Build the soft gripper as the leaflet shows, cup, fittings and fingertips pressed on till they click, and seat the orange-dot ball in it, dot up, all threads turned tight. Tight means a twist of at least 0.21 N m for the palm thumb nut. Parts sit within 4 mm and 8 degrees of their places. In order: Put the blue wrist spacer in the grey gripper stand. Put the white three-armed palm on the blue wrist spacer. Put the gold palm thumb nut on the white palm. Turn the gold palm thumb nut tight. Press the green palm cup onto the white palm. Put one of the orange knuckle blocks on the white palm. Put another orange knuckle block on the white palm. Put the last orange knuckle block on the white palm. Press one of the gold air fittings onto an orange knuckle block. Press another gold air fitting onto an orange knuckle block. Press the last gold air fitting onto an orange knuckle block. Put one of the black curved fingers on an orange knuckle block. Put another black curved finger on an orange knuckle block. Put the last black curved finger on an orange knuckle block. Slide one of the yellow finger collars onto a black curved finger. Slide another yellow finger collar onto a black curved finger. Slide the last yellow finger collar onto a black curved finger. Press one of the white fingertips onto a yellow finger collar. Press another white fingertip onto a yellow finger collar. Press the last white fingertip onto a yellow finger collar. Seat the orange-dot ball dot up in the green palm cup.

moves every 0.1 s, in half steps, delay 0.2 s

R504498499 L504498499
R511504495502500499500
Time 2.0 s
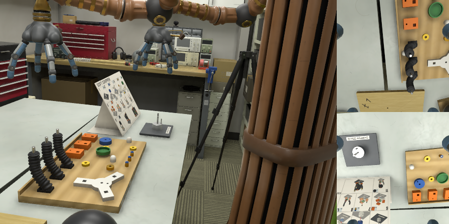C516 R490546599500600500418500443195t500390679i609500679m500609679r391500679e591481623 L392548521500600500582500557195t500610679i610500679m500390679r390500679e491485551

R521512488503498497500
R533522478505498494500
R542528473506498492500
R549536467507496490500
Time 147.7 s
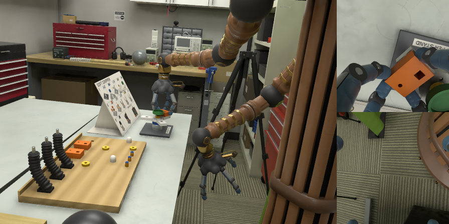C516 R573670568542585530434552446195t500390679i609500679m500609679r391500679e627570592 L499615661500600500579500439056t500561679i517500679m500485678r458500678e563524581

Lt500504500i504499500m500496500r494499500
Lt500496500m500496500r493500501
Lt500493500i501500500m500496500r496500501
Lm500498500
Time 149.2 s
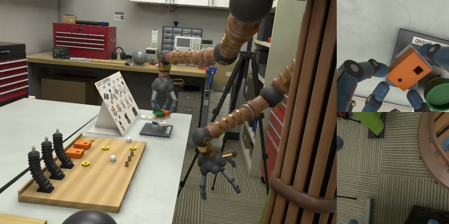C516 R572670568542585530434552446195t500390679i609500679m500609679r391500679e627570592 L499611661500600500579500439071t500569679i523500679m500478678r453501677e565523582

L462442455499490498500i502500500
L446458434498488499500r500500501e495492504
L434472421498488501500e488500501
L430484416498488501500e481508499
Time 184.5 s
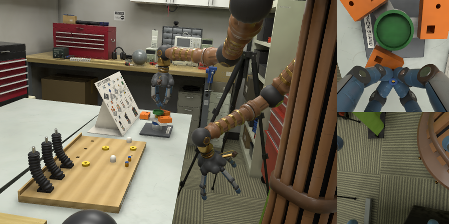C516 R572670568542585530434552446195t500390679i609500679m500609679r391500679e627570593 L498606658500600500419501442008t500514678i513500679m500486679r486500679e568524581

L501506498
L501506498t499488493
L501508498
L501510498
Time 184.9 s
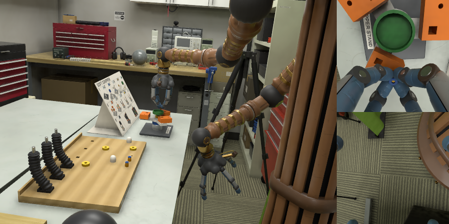C516 R572670568542585530434552446195t500390679i609500679m500609679r391500679e627570593 L498608658500600500419501442008t500514678i513500679m499487679r486500679e568525581

hold
L501498496
hold
hold
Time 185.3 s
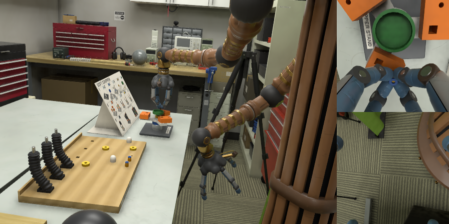C516 R573670568542585530434552446195t500390679i609500679m500609679r391500679e627570593 L498608658500600501419501442008t500514678i512500679m499487679r486500679e568526581

hold
hold
Lt499488494i482499489m500518489r521500487
L501498498t499488494
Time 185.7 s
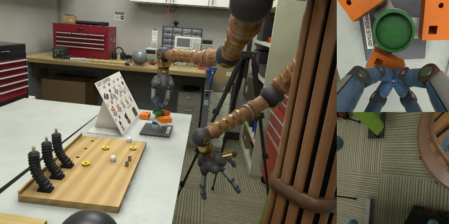C516 R572670568542585530434552446195t500390679i609500679m500609679r391500679e627570593 L498608658500600501419501442008t500514678i513500679m499487679r486500679e568526581

L501494498t499488493
L501490498t499488493
L502490499t499488493
Lt499488493
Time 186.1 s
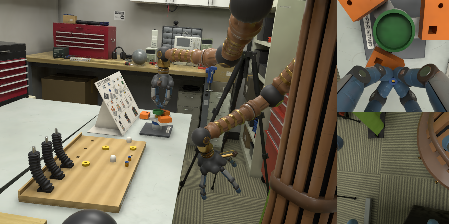C516 R572670568542585530434552446195t500390679i609500679m500609679r391500679e627570593 L498607658500600500419501442008t500514678i513500679m499487679r486500679e568526581

L502496499t499488493
L500498500t499488493
L499502498t499488493
L501506498t499488493
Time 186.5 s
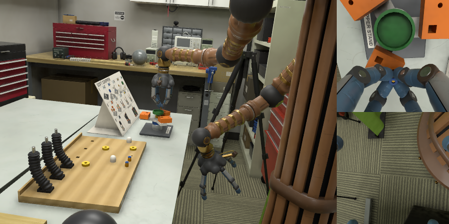C516 R573670568542585530434552446195t500390679i609500679m500609679r391500679e627570593 L498607658500600500419501442008t500514678i513500679m499487679r486500679e568525581

L501508498t498488493
L501506498t498488493
L499506498t498488493
L499506498t498488493
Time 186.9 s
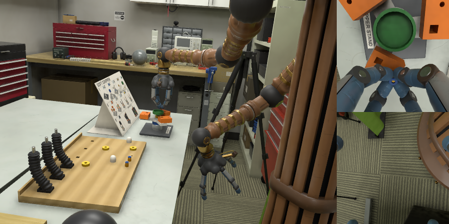C516 R573670568542585530434552446195t500390679i609500679m500609679r391500679e627570593 L498608658500600500418501442008t500514678i513500679m499487679r486500679e568526581

Lt498488493
Lt498488493
L501498498t498488493
Lt498488493
Lt498488493
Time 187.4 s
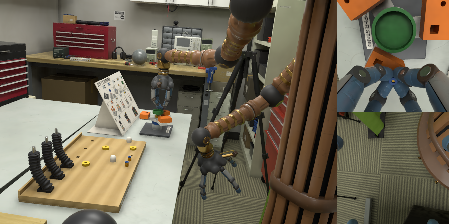C516 R572670568542585530434552446195t500390679i609500679m500609679r391500679e627570593 L498610658500600500419501442008t500514678i513500679m499487679r486500679e567526580

L501502498t498488493
L501506498t498488493
L501506496t498488493
L501510496t498488493
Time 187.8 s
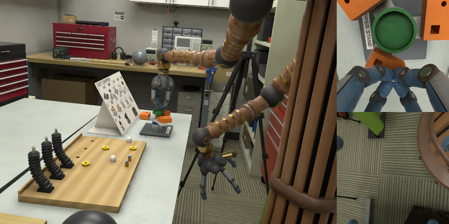C516 R573670568542585530434552446195t500390679i609500679m500609679r391500679e627570593 L498610658500600500419501442008t500514678i513500679m499487679r486500679e567526580

L501512498t498488493r522500486
L501516496t498488493
L503518495t498488493
L503520495i481500488m501520488r520500488
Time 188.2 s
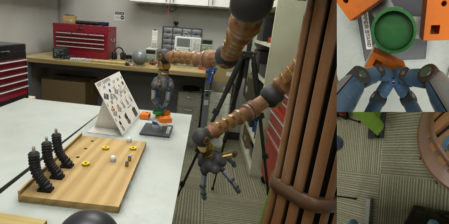C516 R573670568542585530434552446195t500390679i609500679m500609679r391500679e627570593 L498610659500600501419501442007t500514678i513500679m499487679r486500679e566527580

hold
hold
L503512495
L503508495
L503504497
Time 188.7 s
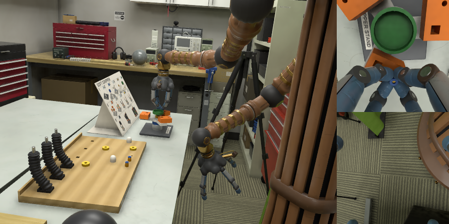C516 R573670568542585530434552446195t500390679i609500679m500609679r391500679e627570592 L498611659500600501419501442007t500514678i512501678m499487678r485500679e566527580

L503500497
hold
hold
L501498498
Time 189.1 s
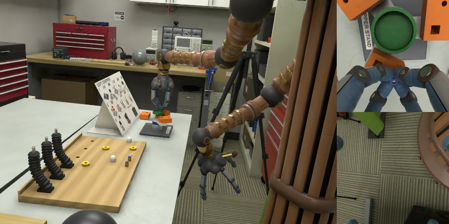C516 R572670568542585530434552446195t500390679i609500679m500609679r391500679e627570593 L498610659500600500419501442007t500514678i512501678m499487678r485500679e567527580

hold
hold
L501498498
Lt500489494i484500491m500516491r518500490
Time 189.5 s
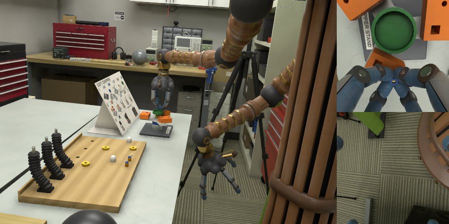C516 R572670568542585530434552446195t500390679i609500679m500609679r391500679e627570593 L498610658500600500419501442007t500514678i512501678m499487678r485500679e567527580

Lt500495497i493500496m500507496r508500496
Lt500501500i500500499m500499500r499500500
Lt500501500i501500500
Lt500501500i501500500m500499500r499500500
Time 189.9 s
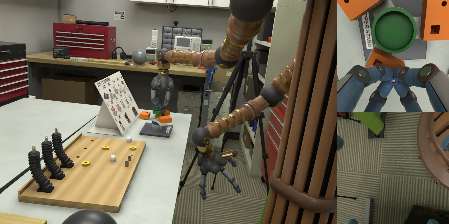C516 R573670568542585530434552446195t500390679i609500679m500609679r391500679e627570593 L498610658500600500419501442008t500515679i513501679m499487679r485500679e567527580

Lt500502500i502500500m500498500r498500500
Lt500504499i505500499m500495499r496500499
Lt500509500i511499500m500489500r491500499
Lt500507500i509499500m501491500r493500499
Lm501495501
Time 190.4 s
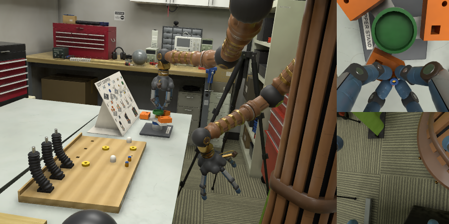C516 R573670568542585530434552446195t500390679i609500679m500609679r391500679e627570593 L498610658500600500419501442017t500519678i517501678m499482678r481500679e567527580

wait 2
L501500498i500500501
L501498498
L501492498
L501482498
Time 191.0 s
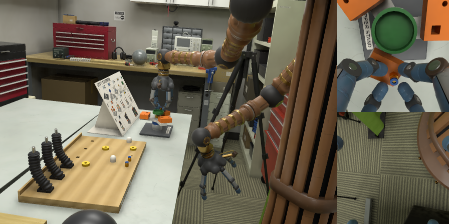C516 R572670568542585530434552446195t500390679i609500679m500609679r391500679e627570593 L498610658500600500419501442030t500525679i525500679m500475679r475500678e567527580

L501474496
L499462488500496500500
L498452478498488501500
L493456454498482501500
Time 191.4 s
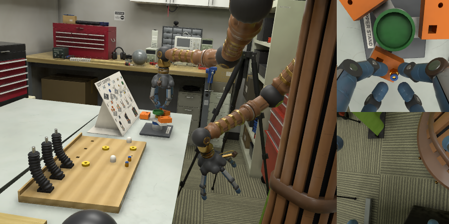C516 R572670568542585530434552446195t500390679i609500679m500609679r391500679e627570593 L498606658500600501419501442030t500525679i525500679m500475679r475500678e568526580

L485472427500476500500e535508492
L482488407500472500500e536516488
L481496397498470501500e530524483
L480504393498468499500e524526481
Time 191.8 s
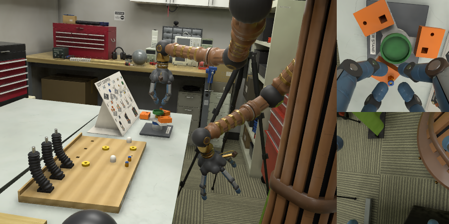C516 R573670568542585530434552446195t500390679i609500679m500609679r391500679e627570593 L496598646500600501429501430030t500525679i525500679m500475679r475500678e575527579

L478510394498468499500e517526480
L478512394496468499500e512524482
L480510395496468499500e510522485
L480510393498468501500e508520485
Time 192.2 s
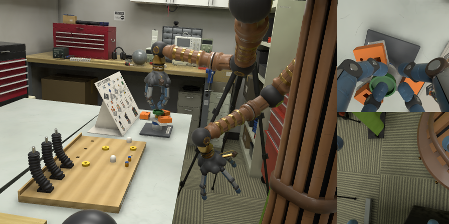C516 R573670568542585530434552446195t500390679i609500679m500609679r391500679e627570593 L491599626500600502445501416030t500525679i525500679m500475679r475500678e583532575

L480512393498468501500e504518486
L480512393498468499500e497516490
L478512396498468499500e493518491
L478510396498468499500e491516492
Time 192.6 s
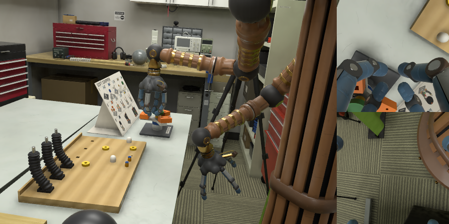C516 R572670568542585530434552446195t500390679i609500679m500609679r391500679e627570593 L487601603500600501467501406030t500525679i525500679m500475679r475500678e587537571

L480510395498468499500e488514493
L480510395498470501500e484512496
L480510395498470501500
L480510395498468501500
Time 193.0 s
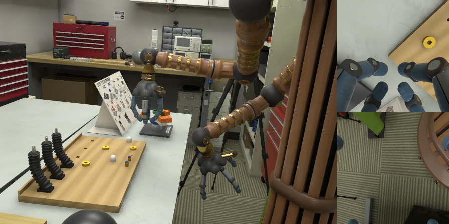C516 R572670568542585530434552446195t500390679i609500679m500609679r391500679e627570593 L482604577500600501494501400030t500525679i525500679m500475679r475500678e586540569

L478510396498468499500
L479510398498468499500e463508502
L480510395498468501500e459508501
L483512397498468501500e456512500
